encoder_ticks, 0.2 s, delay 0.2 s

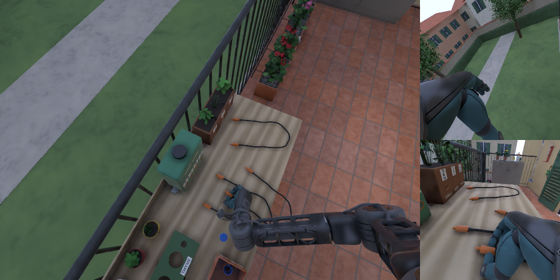R joints 9 37 -79 104 -28 -84 155, 324 -145 -2, 41 25 -88, 51 -86 -1, 6, tips 17 27 106, 19 53 108, 6 43 75, -10 40 66. L joints -17 130 43 90 113 -74 27, 537 342 717, 0 0 -100, -100 0 0, 96, tips 15 12 123, 21 -106 124, 4 -106 125, -13 -107 122. Torso joints 560. Base. Head -19 66. Camera 216 -19 851, 39 -13 -91, -32 -95 0
2151,2467,1147,3234,1729,1093,3811,6,17,27,106,19,53,108,6,43,75,-10,40,66,1856,3523,2537,3069,3335,1209,2353,96,15,12,123,21,-106,124,4,-106,125,-13,-107,122,560,0,0,2048,1833,2797

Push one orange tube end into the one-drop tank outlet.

2151,2469,1149,3243,1731,1088,3806,0,21,56,91,25,30,88,6,43,71,-10,40,63,1856,3523,2537,3069,3335,1209,2353,96,15,12,123,21,-106,124,4,-106,125,-13,-107,122,560,0,0,2048,1834,2797
